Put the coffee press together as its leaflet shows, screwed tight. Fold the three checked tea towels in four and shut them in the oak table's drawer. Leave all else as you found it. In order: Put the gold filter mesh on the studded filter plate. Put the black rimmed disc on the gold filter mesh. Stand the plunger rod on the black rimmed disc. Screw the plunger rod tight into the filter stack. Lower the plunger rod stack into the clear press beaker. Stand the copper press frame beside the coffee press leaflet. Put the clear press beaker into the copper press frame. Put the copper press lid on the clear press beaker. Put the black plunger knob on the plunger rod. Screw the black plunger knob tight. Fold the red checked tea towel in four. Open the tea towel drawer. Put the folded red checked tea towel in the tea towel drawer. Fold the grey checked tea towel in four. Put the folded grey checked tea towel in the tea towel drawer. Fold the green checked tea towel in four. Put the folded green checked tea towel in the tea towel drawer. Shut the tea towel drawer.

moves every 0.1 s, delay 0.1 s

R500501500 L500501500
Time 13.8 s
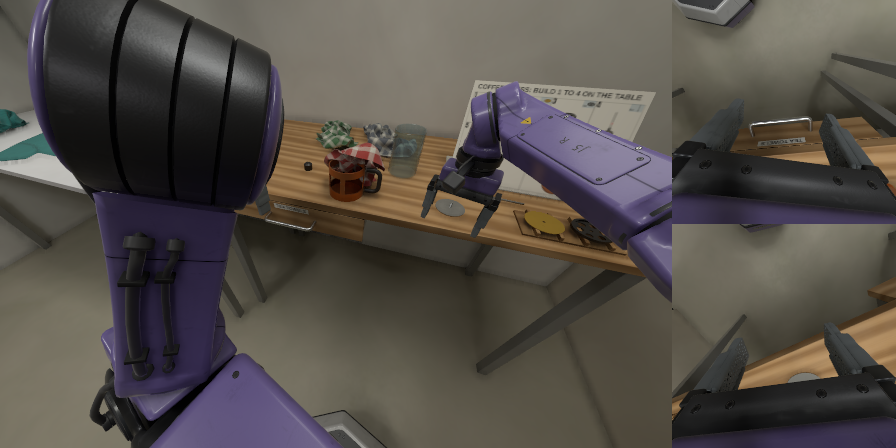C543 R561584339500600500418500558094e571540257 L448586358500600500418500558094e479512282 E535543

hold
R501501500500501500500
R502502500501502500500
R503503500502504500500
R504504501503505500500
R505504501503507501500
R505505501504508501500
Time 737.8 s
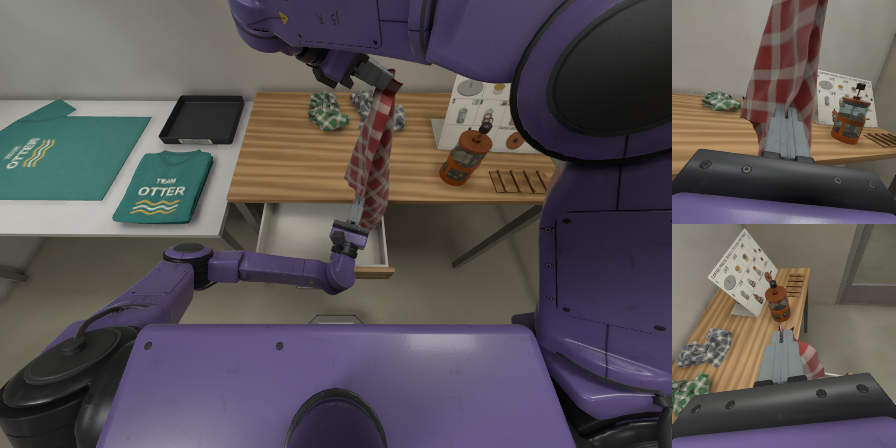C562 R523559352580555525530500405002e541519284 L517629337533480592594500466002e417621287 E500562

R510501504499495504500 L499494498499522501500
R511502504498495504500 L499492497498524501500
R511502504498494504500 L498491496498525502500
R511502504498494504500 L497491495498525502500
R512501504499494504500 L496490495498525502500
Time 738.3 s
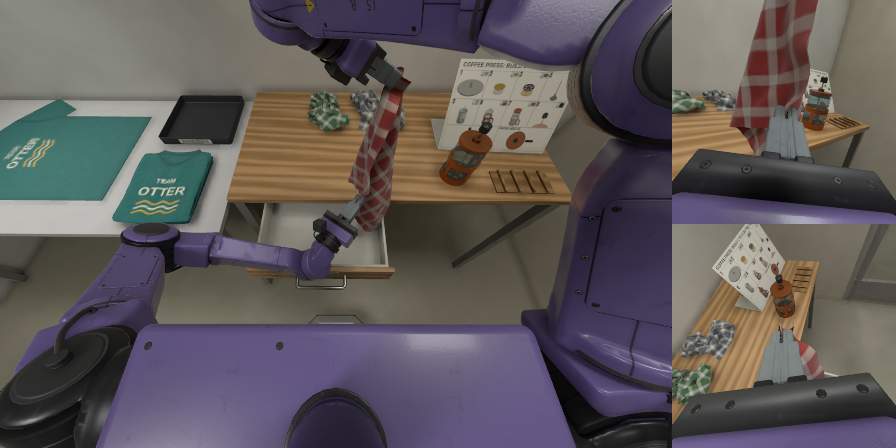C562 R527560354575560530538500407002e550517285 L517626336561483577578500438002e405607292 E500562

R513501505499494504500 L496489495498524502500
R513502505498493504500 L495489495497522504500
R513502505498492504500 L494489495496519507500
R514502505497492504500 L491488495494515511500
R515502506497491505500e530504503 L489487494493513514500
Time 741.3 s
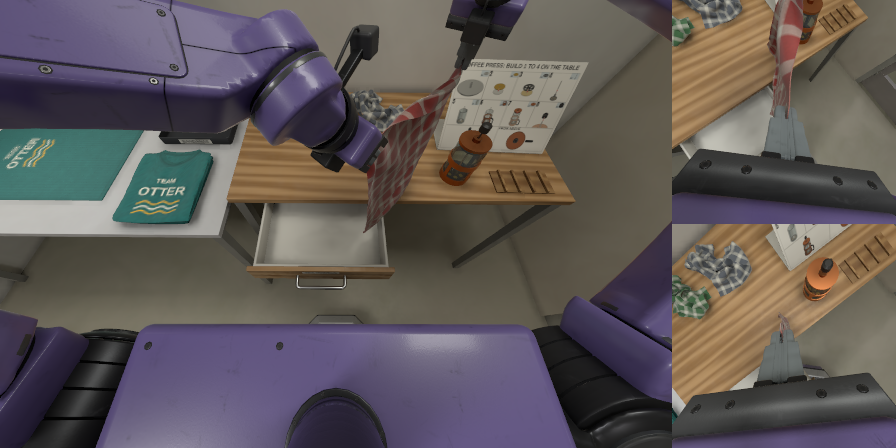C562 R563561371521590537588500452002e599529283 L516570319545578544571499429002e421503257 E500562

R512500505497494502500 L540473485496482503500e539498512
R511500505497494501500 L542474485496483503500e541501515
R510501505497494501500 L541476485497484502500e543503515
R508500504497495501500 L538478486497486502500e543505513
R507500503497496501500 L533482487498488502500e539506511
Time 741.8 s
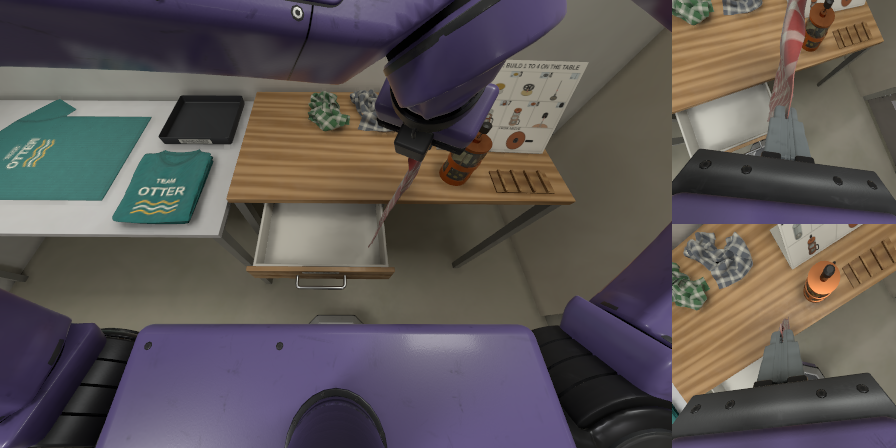C562 R568561373516592535592500460002e600531283 L533558312529583548587499451002e438502261 E500562

R505500503498496501500 L528486489498490502500e535507509
R504500502 L521490492499492501500e526506507
L514493495499495500500e518505505
R501500501500499500500
L502499499
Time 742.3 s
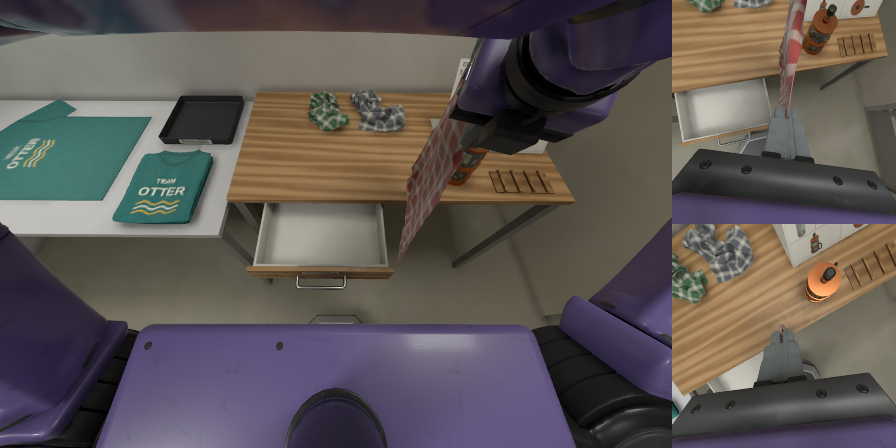C562 R570561374512594533593500464002e600531284 L545552308519585550593500464002e451505264 E500562

hold
hold
hold
hold
L500501500500499500500
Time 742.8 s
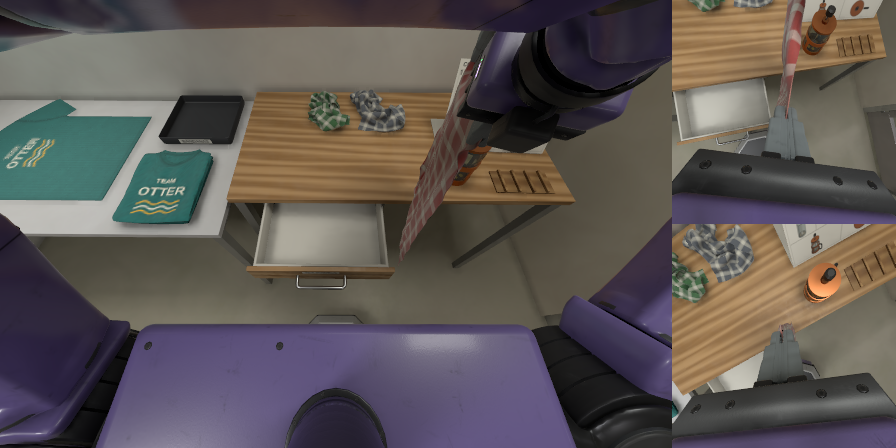C562 R571560374512594533594500465002e600531284 L546551308519585549593500464002e452505265 E500562

hold
hold
hold
hold
hold
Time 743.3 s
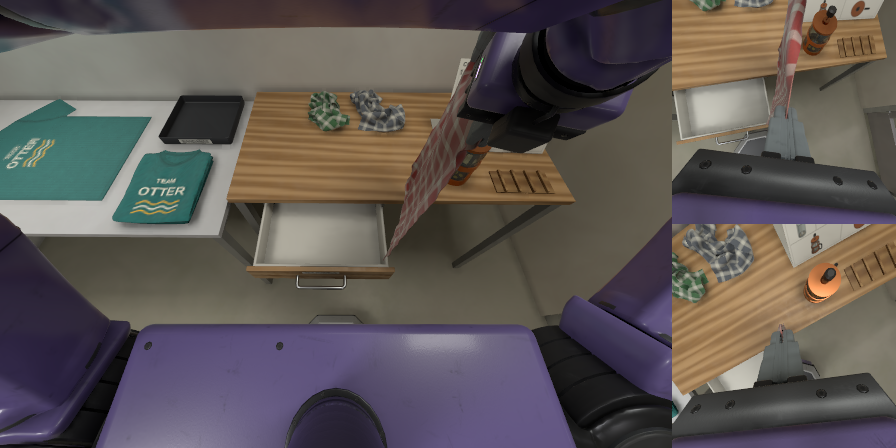C562 R571560374512594533594500465002e600531284 L546551308519585550594499465002e453505265 E500562

hold
hold
hold
hold
hold
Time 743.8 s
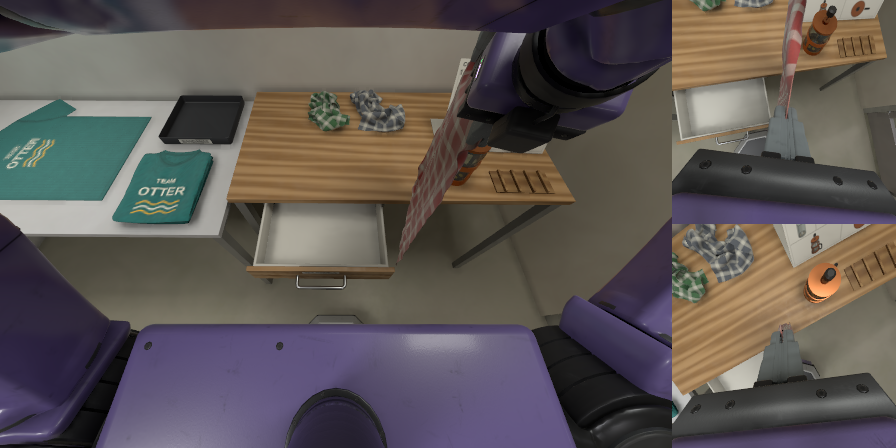C562 R571560374512594533594500465002e600531284 L546551308519585550594500465002e453505265 E500562

hold
hold
hold
hold
hold
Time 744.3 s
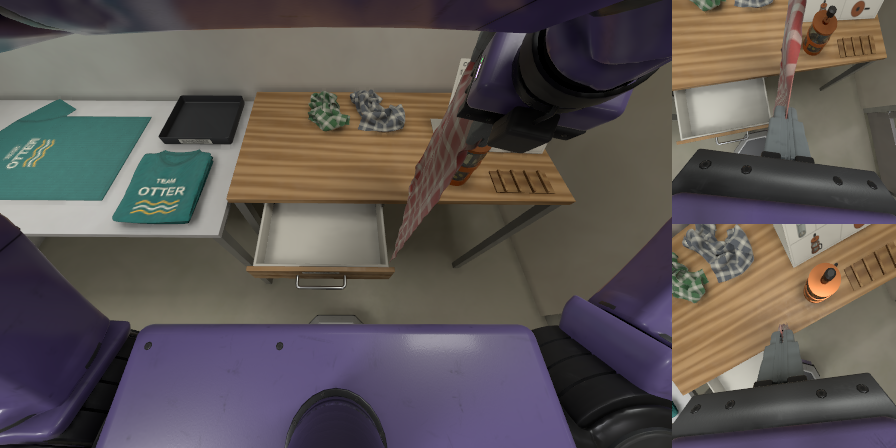C562 R571560374512594533594500465002e600531284 L546551308519585550594500465002e453505265 E500562

hold
hold
hold
hold
hold
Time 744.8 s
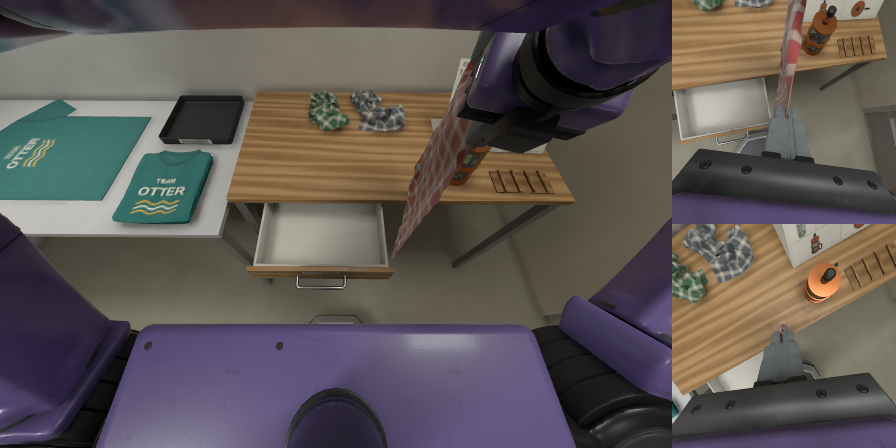C562 R571560374512594533594500465002e600531284 L546551308519585550594500465002e453505265 E500562

hold
hold
hold
B507500507
B520500521
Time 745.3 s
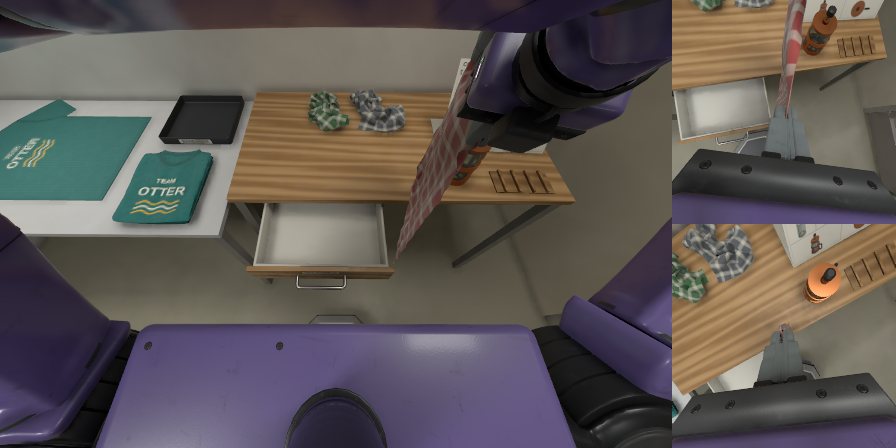C562 R571560374512594533594500465002e600531284 L546551308519585550594500465002e453505265 E500562

R498502502499500500500 L499501502 B536501539
B548502553
B558503562
R496504507 L496502507 B562504566
B562504566
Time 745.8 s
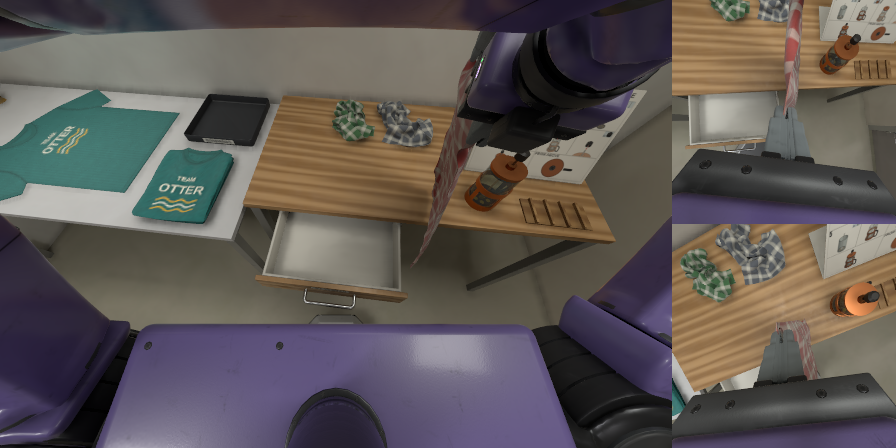C562 R570560374512594532594500465002e599531284 L545551308519585550594500465002e452505265 E500562

B556503559
B546502546
B532501533
R502499495 L502500495 B516501517
R503498494
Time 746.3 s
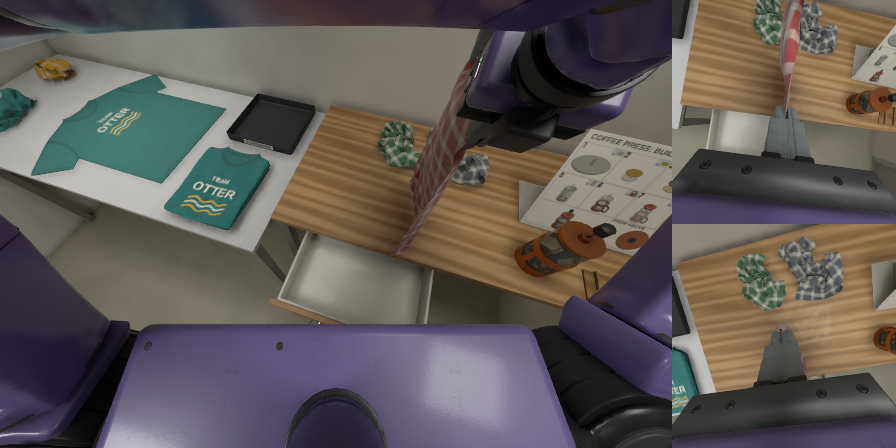C563 R570561374513594531593499465002e600531283 L545551307519585549594499465002e453505263 E500562

hold
R502498494
hold
R499503504
hold
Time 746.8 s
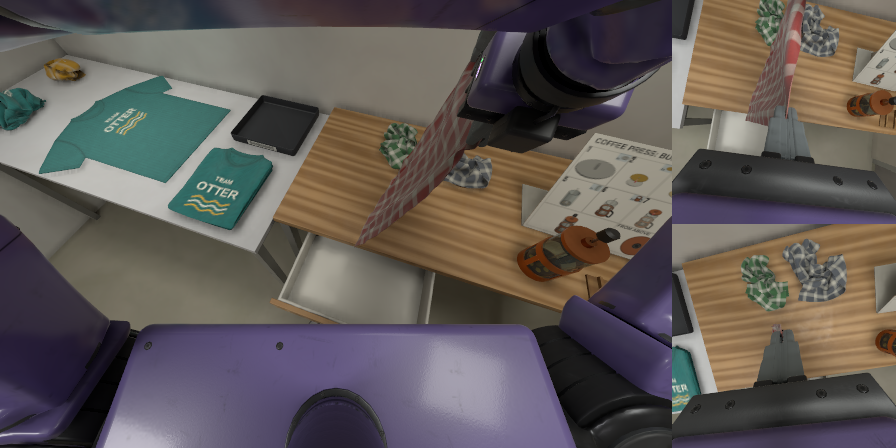C562 R571560374512594533594500465002e600531285 L545551308519585550594500465002e452505266 E500562

L500501500
hold
hold
hold
hold
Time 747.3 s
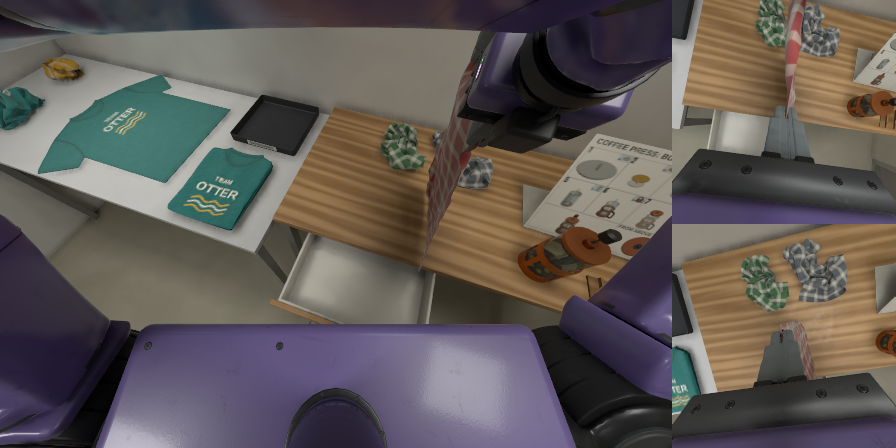C562 R571560374512594532594500465002e600531284 L546551308519585550594500465002e453505265 E500562

hold
hold
hold
hold
hold
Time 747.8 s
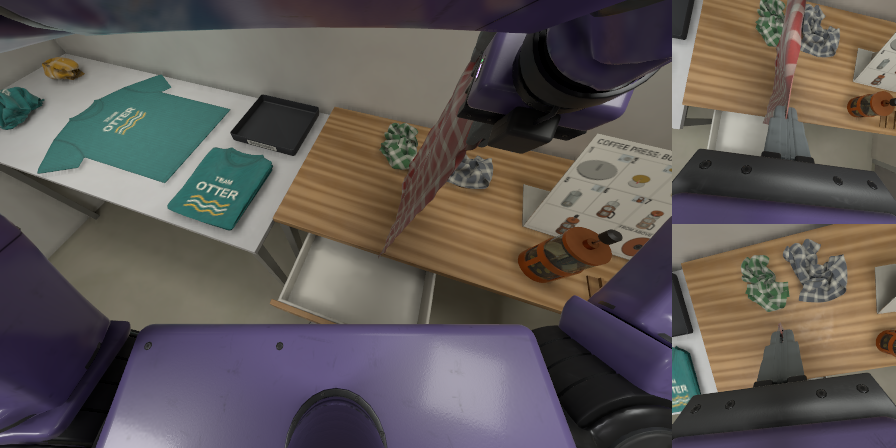C562 R571560374512594532594500465002e600531284 L546551308519585550594500465002e453505265 E500562

hold
hold
hold
hold
hold
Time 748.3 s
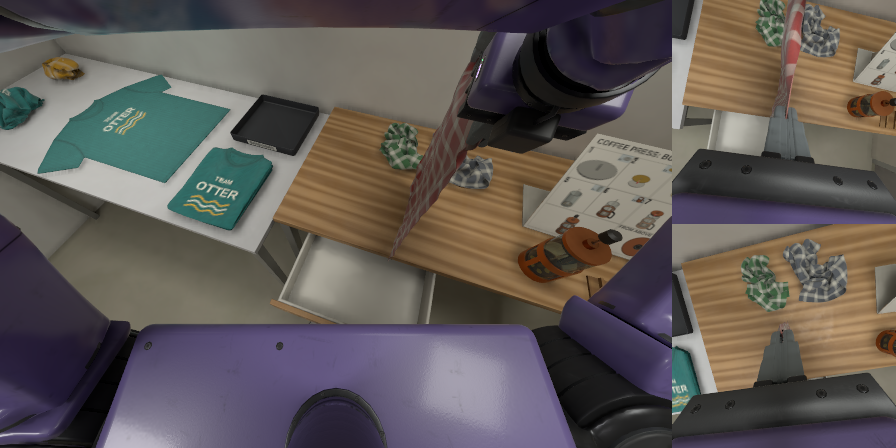C562 R571560374512594532594500465002e600531284 L546551308519585550594500465002e453505264 E500562

hold
hold
hold
hold
hold
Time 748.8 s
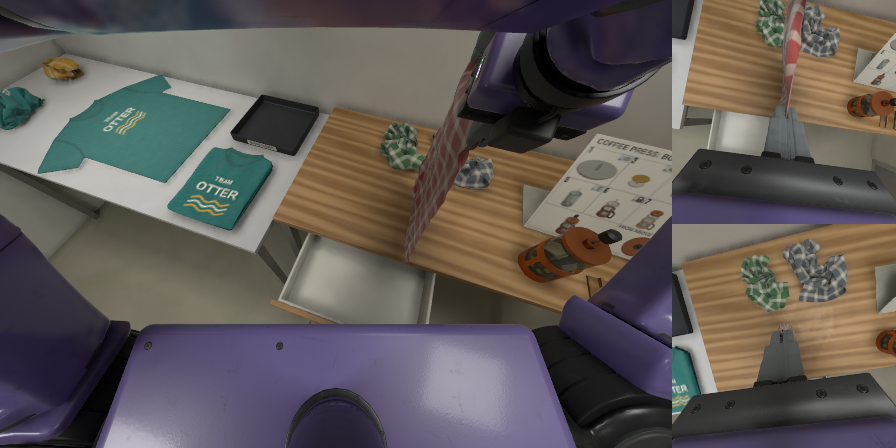C562 R571560374512594532594500465002e600531284 L546551308519585550594500465002e453505265 E500562

hold
hold
hold
hold
hold
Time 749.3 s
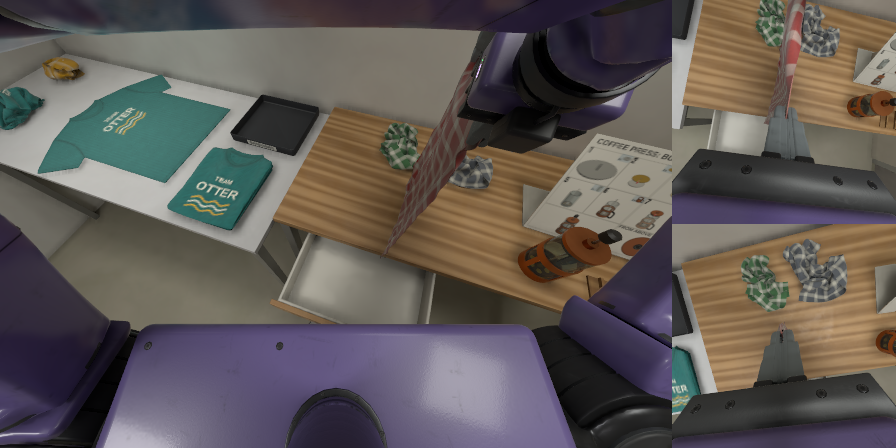C562 R571560374512594532594500465002e600531284 L546551308519585550594500465002e453505265 E500562

hold
hold
hold
hold
hold
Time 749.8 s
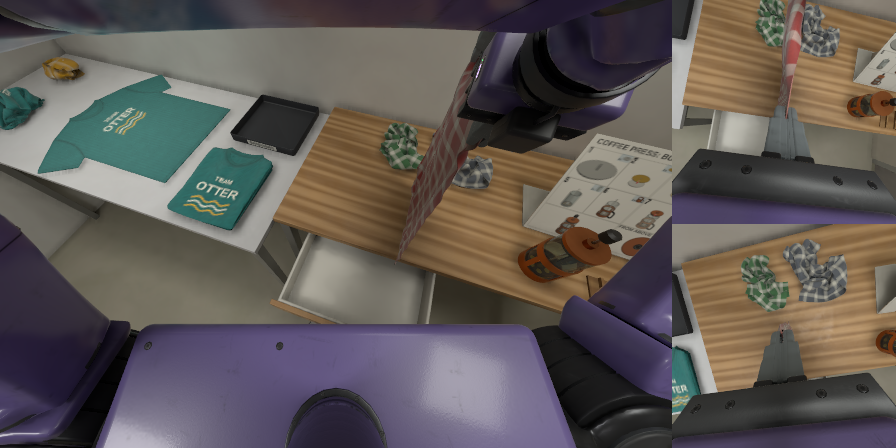C562 R571560374512594532594500465002e600531284 L546551308519585550594500465002e453505265 E500562

hold
hold
hold
hold
hold
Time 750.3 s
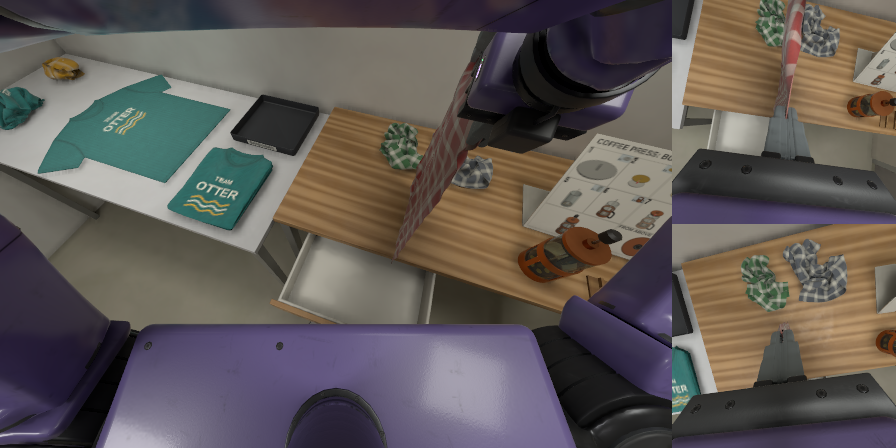C562 R571560374512594532594500465002e600531284 L546551308519585550594500465002e453505265 E500562

hold
hold
hold
hold
hold
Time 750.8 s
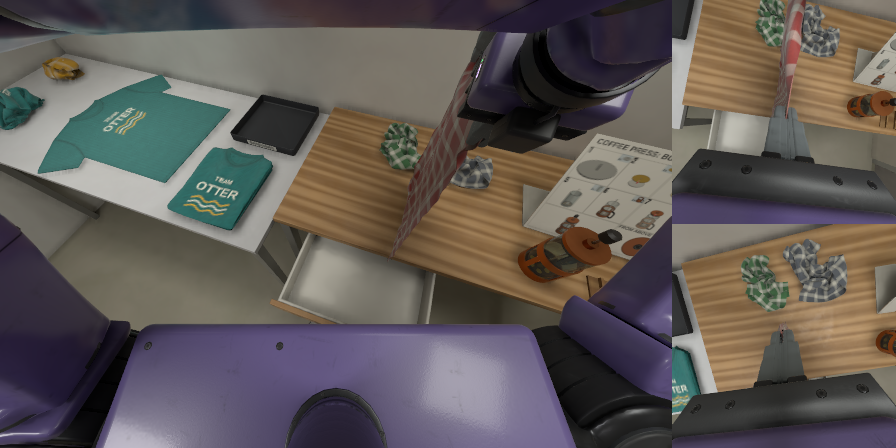C562 R571560374512594532594500465002e600531284 L546551308519585550594500465002e453505265 E500562

hold
hold
hold
hold
hold
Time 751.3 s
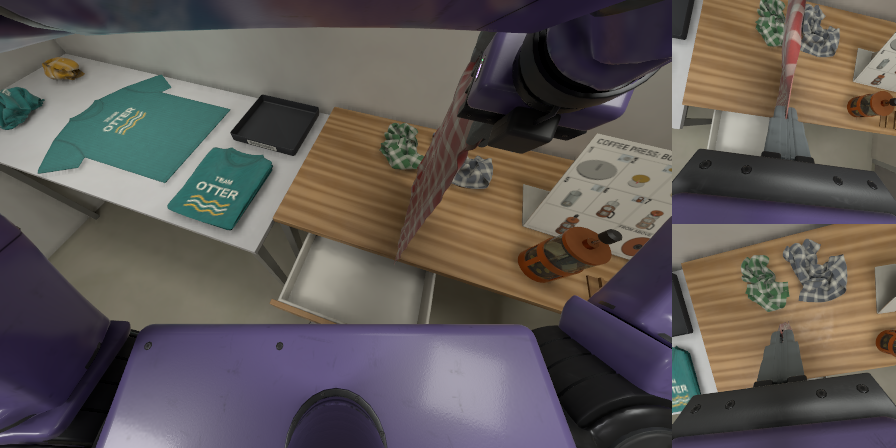C562 R571560374512594532594500465002e600531284 L546551308519585550594500465002e453505265 E500562

R500502501 L500502500
R500503502 L500503500e500502506
R501505504 L500505501e500504509
R501507506500499500500 L501507502e500505511
R500510508 L500509503
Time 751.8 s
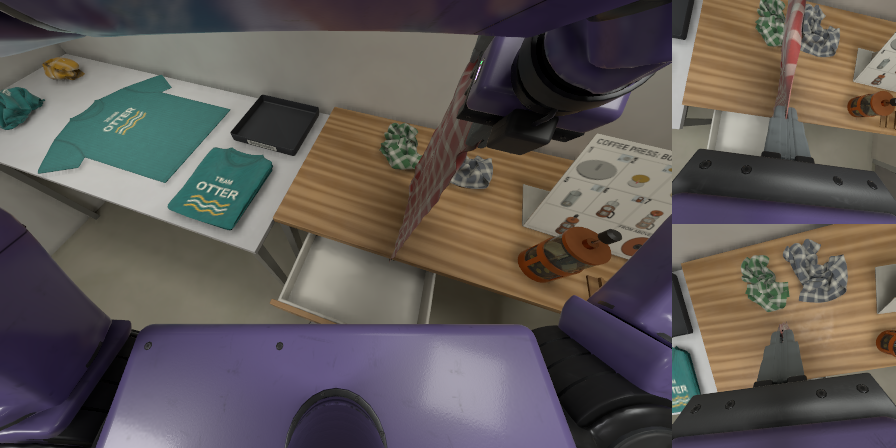C562 R571561375512594532594500465002e600531285 L546552308519585550594500465002e453506266 E500562

R499512508 L500511503500499500500
R497513507500499500500 L498513502
R496514505 L496514502
R493515504 L493515502
R491516504 L490515503
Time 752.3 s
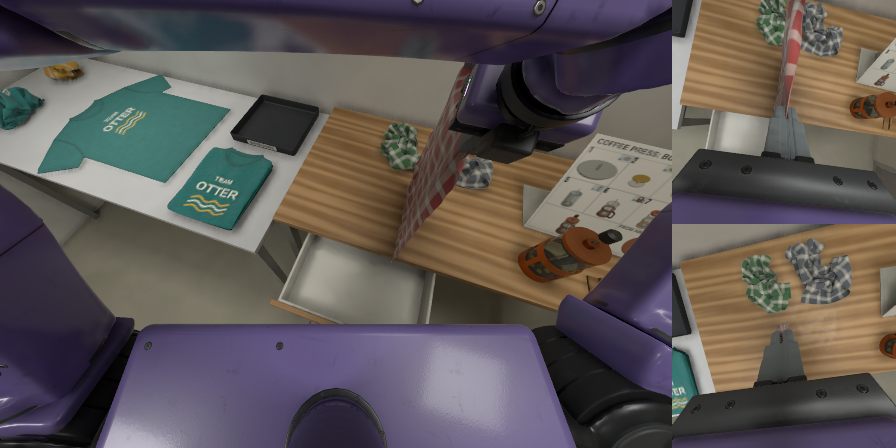C562 R570565378512594532594500466002e599533287 L545556309518585550594500466002e452507269 E500562

R487517505501500500500 L486517504499500501500
R484518506 L483517505
R481518507 L481518506498500501500
R479518507 L479518507
R478519507 L478520507498500501500
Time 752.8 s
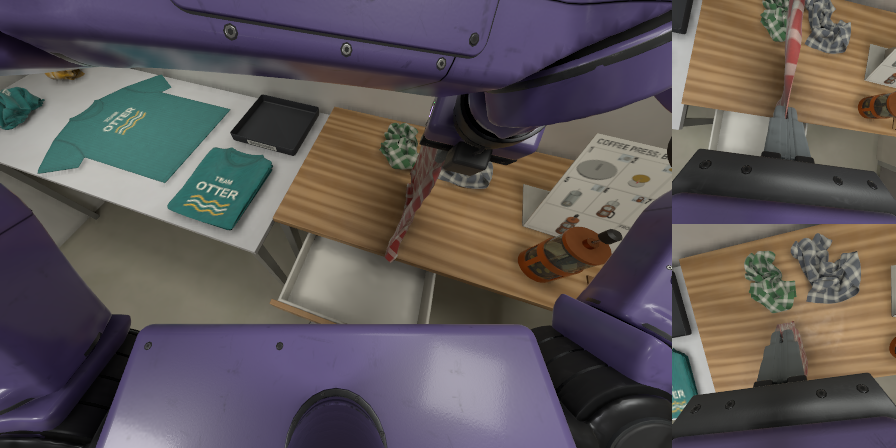C562 R565572380512594532594500466002e597536289 L540563311518585549594500466002e447508271 E500562

R478520508 L478520507498500501500
R479522508 L478521507
R479522508501499500500 L478522507
R478523507 L478523507499499500500
R478523508502500500500 L478523507
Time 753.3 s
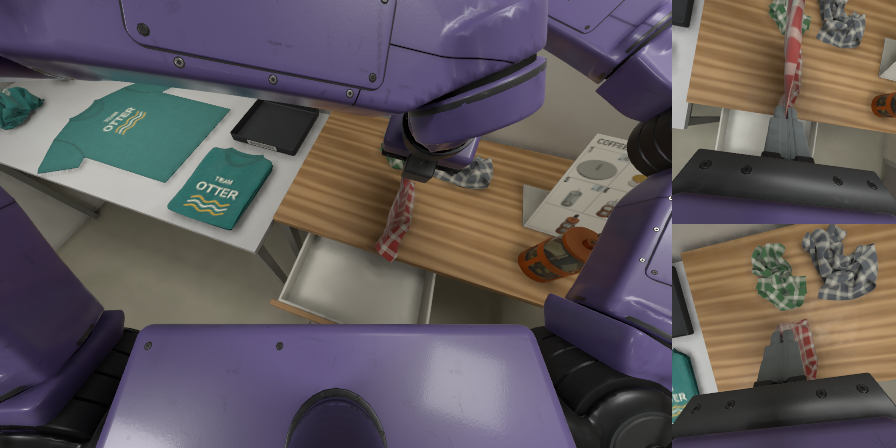C562 R556581383512594532594500466002e593539294 L530572314517587547594500466002e440509275 E500562

R477524508 L478524507499500501500
R478524508502500500500 L477524507499500501500
R477524508 L477524507
R478525508 L477524508499500500500e484504504
R477524508501500499500 L477525507499500500500e485504504
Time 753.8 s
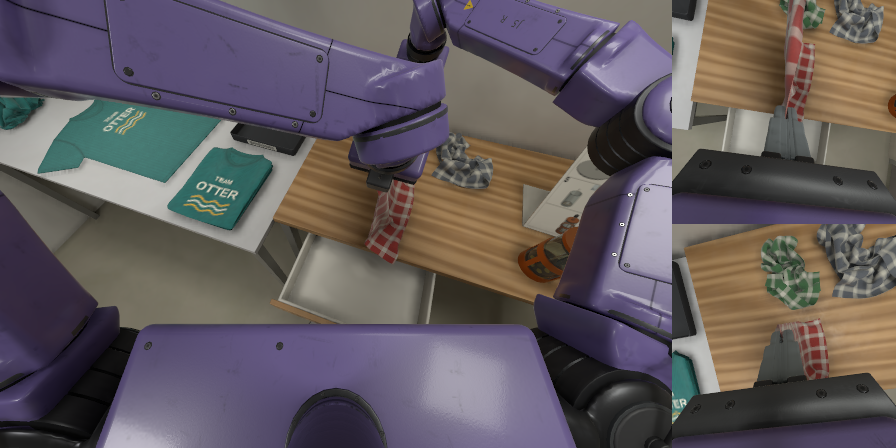C562 R546591387512593534594500466002e587543299 L521582317517587546594500466002e432511278 E500562

R477525508 L477525507498500500500e486505504
R478524508502500499500 L477524507
R478524508 L478523507499500501500
R479523508502499500500 L478523507499500501500
R479523508 L479523507
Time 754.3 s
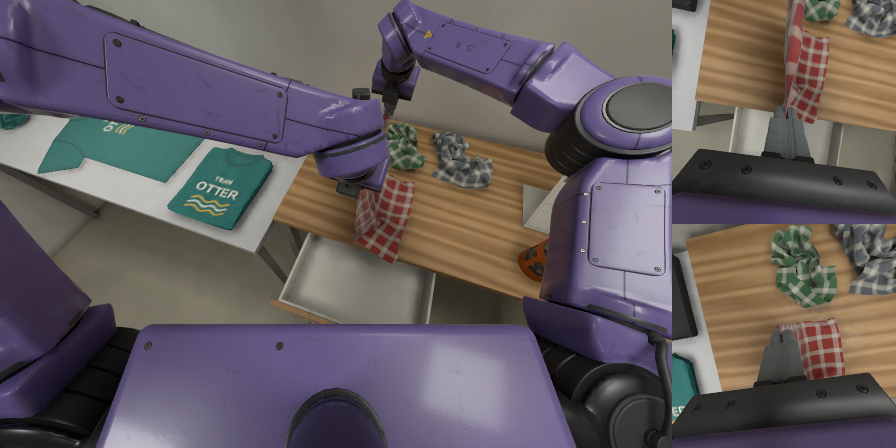C562 R536601390513593535594500466002e580548304 L511592321517588544594499466002e426513280 E500562

R479523507502500500500 L478524507
R479523507 L479523507499499500500
R479523507502500499500 L479522507499499501500
R481522507 L480521506
R482520507 L482520505499500501500
